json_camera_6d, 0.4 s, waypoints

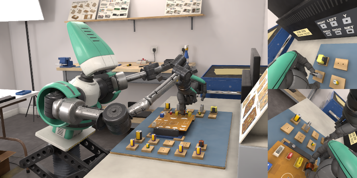R 230 100 1291, 4 97 23, 38 -22 90, 8, tips 15 30 124, 16 62 125, 7 45 63, -10 42 56, -22 42 51. L 326 50 1395, 7 97 22, -91 15 -39, 13, tips 15 -27 124, 15 -67 126, 6 -43 74, -10 -40 66, -22 -39 60. Base. Camera 1282, -3 -98 -20
{"right": {"position": [0.230, 0.100, 1.291], "rotation": [-0.923, -0.054, 0.382, 0.384, -0.223, 0.896], "gripper": 0.008, "thumb": [0.015, 0.030, 0.124], "index": [0.016, 0.062, 0.125], "middle": [0.007, 0.045, 0.063], "ring": [-0.010, 0.042, 0.056], "little": [-0.022, 0.042, 0.051]}, "left": {"position": [0.326, 0.050, 1.395], "rotation": [0.409, 0.171, -0.896, -0.910, 0.150, -0.387], "gripper": 0.013, "thumb": [0.015, -0.027, 0.124], "index": [0.015, -0.067, 0.126], "middle": [0.006, -0.043, 0.074], "ring": [-0.010, -0.040, 0.066], "little": [-0.022, -0.039, 0.060]}, "base": [0.000, 0.000, 0.000]}

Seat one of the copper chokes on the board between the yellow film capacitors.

{"right": {"position": [0.230, 0.104, 1.292], "rotation": [-0.926, -0.050, 0.374, 0.375, -0.231, 0.897], "gripper": 0.000, "thumb": [0.016, 0.038, 0.122], "index": [0.017, 0.054, 0.123], "middle": [0.007, 0.045, 0.063], "ring": [-0.010, 0.042, 0.057], "little": [-0.022, 0.041, 0.051]}, "left": {"position": [0.326, 0.050, 1.395], "rotation": [0.402, 0.175, -0.899, -0.913, 0.148, -0.379], "gripper": 0.012, "thumb": [0.015, -0.027, 0.124], "index": [0.015, -0.066, 0.126], "middle": [0.006, -0.043, 0.073], "ring": [-0.010, -0.040, 0.066], "little": [-0.021, -0.039, 0.059]}, "base": [0.000, 0.000, 0.000]}
